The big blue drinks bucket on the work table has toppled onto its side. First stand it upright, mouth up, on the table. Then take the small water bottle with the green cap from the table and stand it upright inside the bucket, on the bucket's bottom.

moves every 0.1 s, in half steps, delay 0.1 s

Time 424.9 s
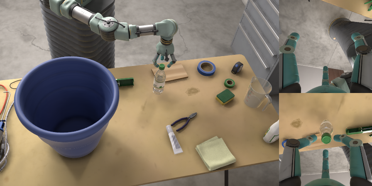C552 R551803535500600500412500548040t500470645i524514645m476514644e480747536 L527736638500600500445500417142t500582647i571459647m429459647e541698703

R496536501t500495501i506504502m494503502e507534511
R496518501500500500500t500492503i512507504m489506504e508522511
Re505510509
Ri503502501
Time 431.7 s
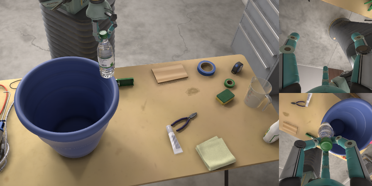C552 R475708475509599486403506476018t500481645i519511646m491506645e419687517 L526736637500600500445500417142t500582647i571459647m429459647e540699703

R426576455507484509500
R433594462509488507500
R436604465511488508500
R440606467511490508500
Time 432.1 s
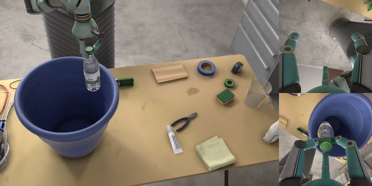C552 R462724467505600492405503468018t500481645i519511646m491506645e407697509 L526736637500600500445500417142t500582647i571459647m429459647e540699703

R442604468511490508500
R449590473509492507500
R456576480507492505500
R468554485
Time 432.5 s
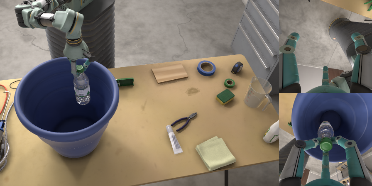C552 R453742461501600499407500463018t500481645i519511646m491506645e400707504 L526736637500600500445500417142t500582647i571459647m429459647e540699703

R477536493504496503500t501526484m530487476
R486516496
hold
hold
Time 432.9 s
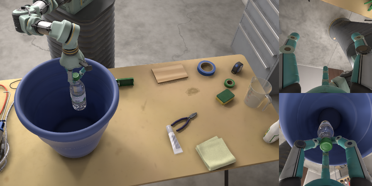C552 R450748459500600501408500461018t500482645i519511646m491506645e398710502 L526736637500600500445500417142t500582647i571459647m429459647e540699703

R499492506
hold
hold
R499502504
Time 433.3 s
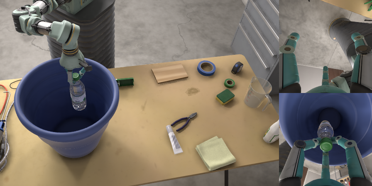C552 R450748459500600500408500461018t500482645i519511646m491506645e398710502 L526736637500600500445500417142t500582647i571459647m429459647e540699703

R499514504
R499538504t501526484m530488477
R500560502
R500584502
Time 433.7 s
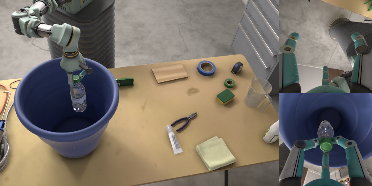C552 R450757459500600500408500461018t500482645i519511646m491506645e396714501 L526736637500600500445500417142t500582647i571459647m429459647e540699703

R500600500
R500610500
R500612500
R500612502
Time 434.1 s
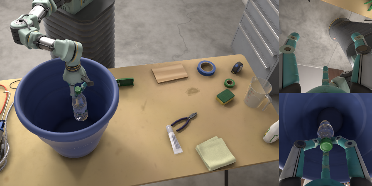C552 R450774458499600500408500461018t500482645i519511646m491506645e393725499 L526736637500600500445500417142t500582647i571459647m429459647e540699703

R500610502
R500602502t501525485i464478470m529488478
R500592502
R500574502498500498500
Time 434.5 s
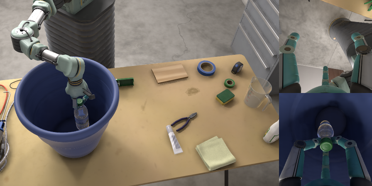C552 R450794458499600501408500461018t500482645i519511646m491506645e392734497 L526736637500600500445500417142t500582647i571459647m429459647e540699703

R499558504
R499540504
R499528504
R499516504
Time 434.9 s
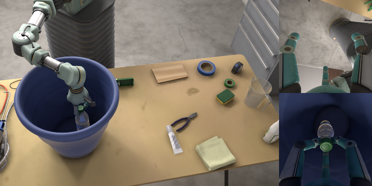C552 R450804458500600500408500461018t500482645i519511646m491506645e391738497 L526736637500600500445500417142t500582647i571459647m429459647e540699703

R497508504
R499500504
hold
hold
R498500502t501516492i476485485m519492489
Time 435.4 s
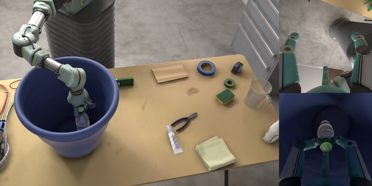C552 R450806458500600500408500461018t500482645i519511646m491506645e391739497 L526736637500600500445500417142t500582647i571459647m429459647e540699703

Rt500503499i495497499m504499499
Rt500499500i501500500m499501500
Rt500498500i502501500m498501500
Rt500497499i502501499m498502499
Rt500494500i505503500m493504500
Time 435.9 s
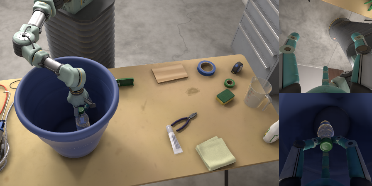C552 R450806458500600500408500461023t500479645i521512646m488507646e391739497 L526736637500600500445500417142t500582647i571459647m429459647e540699703

Rt500486501i510506500m483510500
R499496504t500485501i507504501m485508501
Rt500487500
Rt500498500
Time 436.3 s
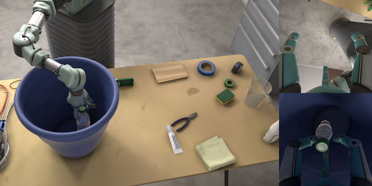C552 R450806458500600500408500461050t500464646i529517647m474515646e391739497 L526736637500600500445500417142t500582647i571459647m429459647e540699703

R499492504t500496500i506503500m492504500
R500486502t500490501i513507500m485508500
R500476502
R498460502
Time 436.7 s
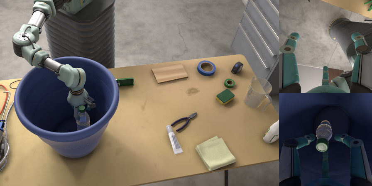C552 R450805458500600500408500461074t500453647i539522647m461522647e391739497 L526736637500600500445500417142t500582647i571459647m429459647e540699703

R499440504
R499420504
R499404506
R499390506
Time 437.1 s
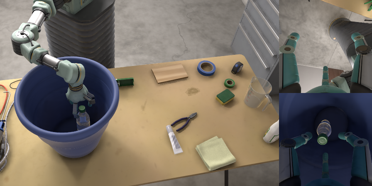C552 R450793458500600500408500461080t500451647i542524647m458524647e391734497 L526736637500600500445500417142t500582647i571459647m429459647e540699703

R497382510
R496378516
R492378525
R491378533
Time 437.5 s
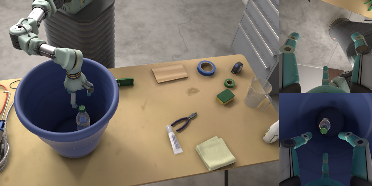C552 R450775459501600500408501461081t500451647i542524647m458524647e391725499 L526736637500600500445500417142t500582647i571459647m429459647e540699703

R490382539
R491394537
R491412533
R494434525
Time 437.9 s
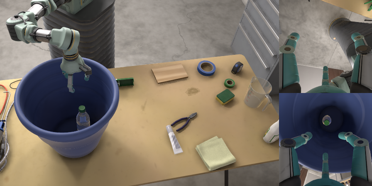C552 R448755465501600500408501461081t500451647i542524647m458524647e390716501 L526736637500600500445500417142t500582647i571459647m429459647e540699703

R495456518
hold
hold
hold
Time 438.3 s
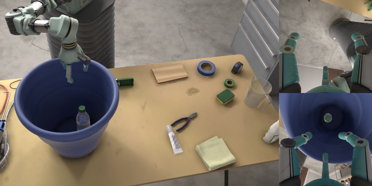C552 R448748467500600500408500461081t500451647i542524647m458524647e390713502 L526736637500600500445500417142t500582647i571459647m429459647e540699703

hold
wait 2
R503498507
hold
hold
